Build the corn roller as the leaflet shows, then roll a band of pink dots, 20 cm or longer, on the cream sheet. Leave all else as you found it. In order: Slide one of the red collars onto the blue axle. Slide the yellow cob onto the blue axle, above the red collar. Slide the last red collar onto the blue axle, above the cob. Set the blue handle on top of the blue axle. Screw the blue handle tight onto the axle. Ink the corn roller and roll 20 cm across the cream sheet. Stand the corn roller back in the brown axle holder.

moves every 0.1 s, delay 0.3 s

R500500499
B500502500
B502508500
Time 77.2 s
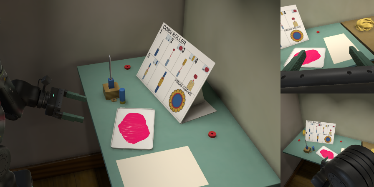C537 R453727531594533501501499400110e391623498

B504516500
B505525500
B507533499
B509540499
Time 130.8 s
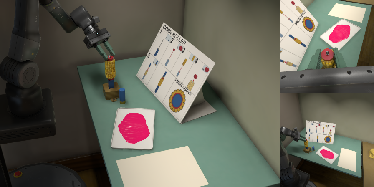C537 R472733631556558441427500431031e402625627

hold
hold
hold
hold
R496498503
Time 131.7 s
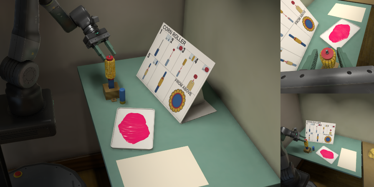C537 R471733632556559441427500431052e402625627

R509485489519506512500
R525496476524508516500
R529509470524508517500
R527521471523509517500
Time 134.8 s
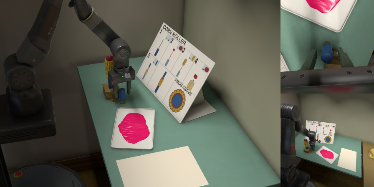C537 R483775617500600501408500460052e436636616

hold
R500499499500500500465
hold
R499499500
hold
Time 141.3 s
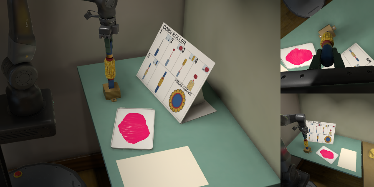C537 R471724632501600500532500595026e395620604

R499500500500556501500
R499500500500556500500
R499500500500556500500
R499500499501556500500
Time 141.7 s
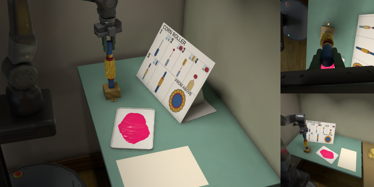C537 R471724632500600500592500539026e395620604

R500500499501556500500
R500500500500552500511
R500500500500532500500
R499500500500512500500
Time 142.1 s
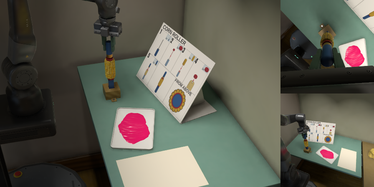C537 R470724632500600500586500449026e395620604

hold
hold
hold
R500500500501496500500
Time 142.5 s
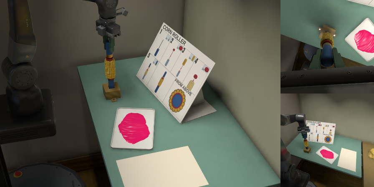C537 R470725632499600499567500426037e395620605

R500500499501476500500
R500500499500456500500
R500499500500446500500
R499499500500444500500
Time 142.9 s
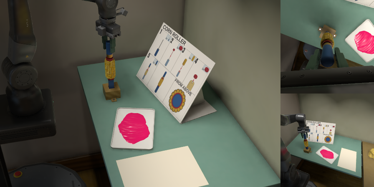C537 R470725632499600500578501437037e395620605

R499500499500444500500
R499500499500444500500
R500500500500444500500
R500499500500444500500
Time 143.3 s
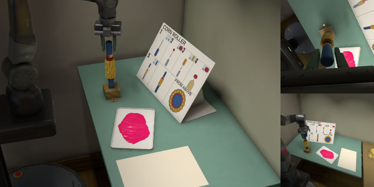C537 R470725632500600500599500514037e395620605

R500500500500444500500
R500500500500444500500
R500500499500444500500
R499499499500444500500
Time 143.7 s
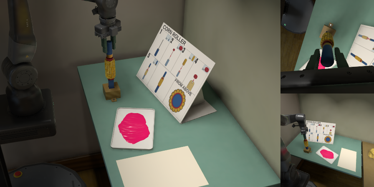C537 R471725632500600499556500583037e395620605

R499499500500445500500
R500500500500445500500
R500500500500444500500
R500500499500444500500
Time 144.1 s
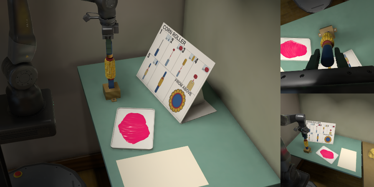C537 R470725632500600500486500599037e395620604

R499499499500444500500
R499499500500444500500
R499500500500444500500
R500500500500444500500
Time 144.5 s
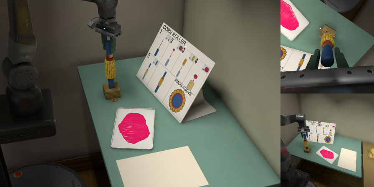C537 R471725632500600500412500547037e395620604

R500500500500444500500
R500499499500444500500
R499499499500444500500
R499500500500444500500
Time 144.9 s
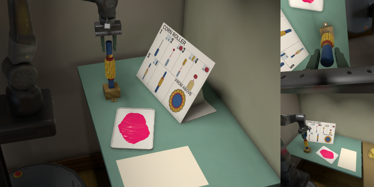C537 R471725632500600500406500466037e395620604

R499500500500444500500
R500500499500444500500
R500499499500445500500
R500499500500448500500
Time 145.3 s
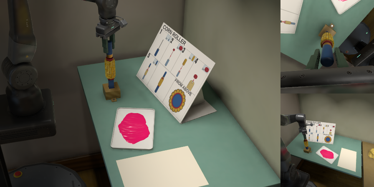C537 R470725632500600500453500412037e395620605

R499500500501467500500
hold
hold
R500499499500500500500
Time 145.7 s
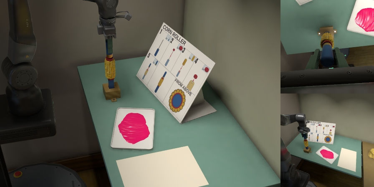C537 R471724632499600500528500404037e396620605

hold
hold
R499500500500500500481
hold
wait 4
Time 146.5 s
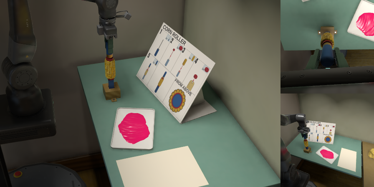C537 R470725632499600500532501405036e395620605

R500500500500504500500
R500500500500523500500
R500500500500544500500
R500500499500554500500
R500499499500556500500
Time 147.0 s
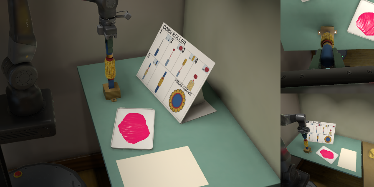C537 R470725632499600500526500403026e396620605

R499499499500556500500
R499499500499556500500
R500499500499556500500
R500499499500556500500
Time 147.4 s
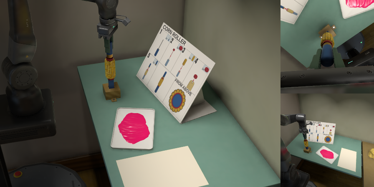C537 R471725632499600501449500414026e395620604

R500499499500556500500
R499499499500556500500
R499499500500556500500
R499499500500556500500
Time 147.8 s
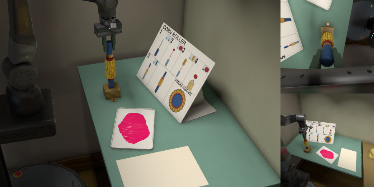C537 R471725632500600501405500470026e395620604

R500499499500556500500
R500499499500556500500
R499499499500556500500
R499499500500556500500
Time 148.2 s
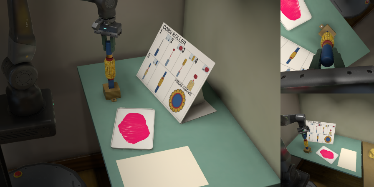C537 R471725632501600500420500560026e395620604

R499499500500556500500
R500499499500556501500
R500499499500556501500
R499499500500556500500
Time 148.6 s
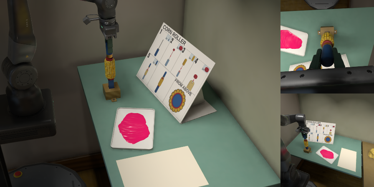C537 R471725632501600500481500598026e395620604

R499499500500556500500
R499499499500556500500
R499499499500556500500
R499499500500556500500
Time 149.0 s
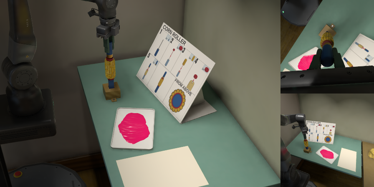C537 R471725632500600499568500573026e395620605

R499499500500556500500
R499499500500556500500
R499499500500556500500
R499499500500552500510
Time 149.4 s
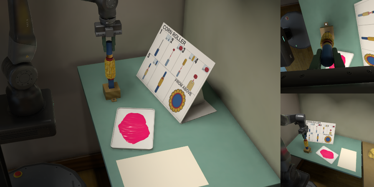C537 R471725632500600499600500499026e396620605

R500499499500532500500
R500499499500512500500
hold
R499499500500496500500
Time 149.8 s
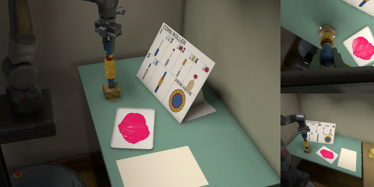C537 R470725632499600500575500434026e396620605

R499499500500476500500
R499500500500456500500
R499500499500446500500
R500500499501444500500
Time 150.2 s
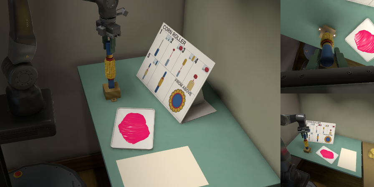C537 R471725632499600500569500428036e396620605

R500499499501444500500
R500500500500444500500
R499500500500444500500
R499500500500444500500
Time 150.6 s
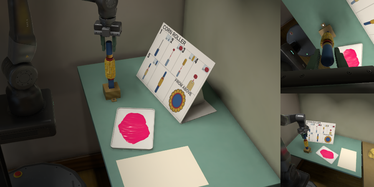C537 R470725632500600500600500493036e395620605

R500499499500444500500
R500499500500444500500
R500500500500444500500
R500500500500444500500
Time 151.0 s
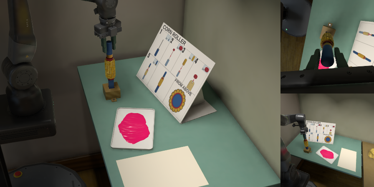C537 R470725632500600500572500569036e395620605

R500500499500444500500
R499499499500444500500
R499499500500445500500
R499500500500445500500
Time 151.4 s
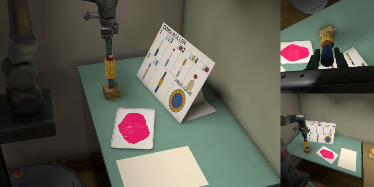C537 R471725632500600500497500600036e395620605

R500500500500444500500
R500500499500444500500
R500499499500444500500
R499499500500444500500
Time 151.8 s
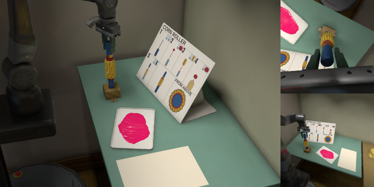C537 R470725632500600500417500556036e395620604

R499500500500444500500
R499500500500444500500
R500500499500444500500
R500499499500444500500
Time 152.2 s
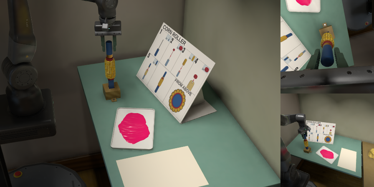C537 R470725632500600500403500476036e395620604

R500499500501444500500
R499500500501444500500
R499500499500444500500
R499499499500448500500
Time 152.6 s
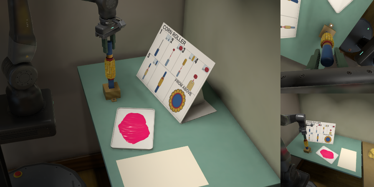C537 R471725632500600500453500412036e395620605

R500499500500468500500
R500500500500489499500
R500500500500498500500
hold
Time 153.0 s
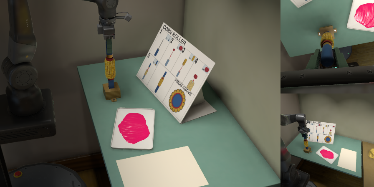C537 R470724632499600500528500404036e396620605

hold
R499500499500500500482
hold
hold
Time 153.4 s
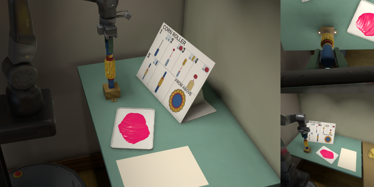C537 R471725632499600500532500405036e396620605

hold
hold
hold
R499499500500504500500
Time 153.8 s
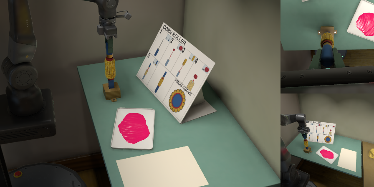C537 R471725632499600500532500405026e396620605

R499499500500524499490
R500499499500544499500
R500499499500554500500
R500499500500556500500
R500499500500556500500
R500499499500556500500
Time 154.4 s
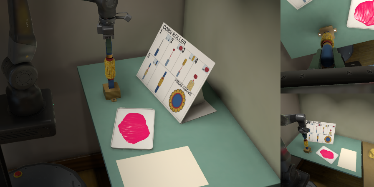C537 R470725632499600500488500401026e395620605

R500499499500556500500
R499499499500556500500
R499499500499556500500
R500499500499556500500
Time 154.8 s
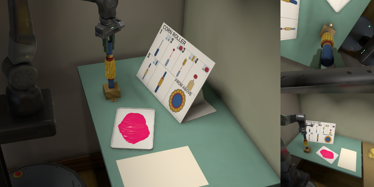C537 R471725632499600501425500434025e395620604

R500499499500556500500
R499499499500556500500
R499499499500556500500
R499499499499556500500
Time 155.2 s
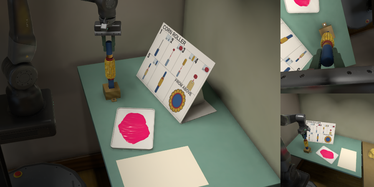C537 R471725632500600501402500522025e395620604

R499499499500556500500
R499499499500556500500
R500499499500556501500
R500499500500555501500
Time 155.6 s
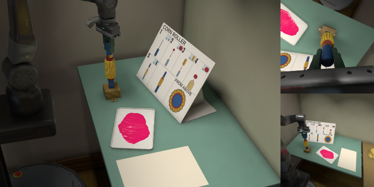C537 R471725632501600500451500587025e395620604

R499499500500556500500
R499499500500556500500
R499499499500556500500
R499499499500556500500
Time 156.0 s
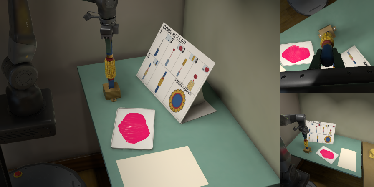C537 R471725632500600500522500598025e395620605

R499499500500556500500
R499499500500556500500
R499499500500556500500
R499499499501556500500
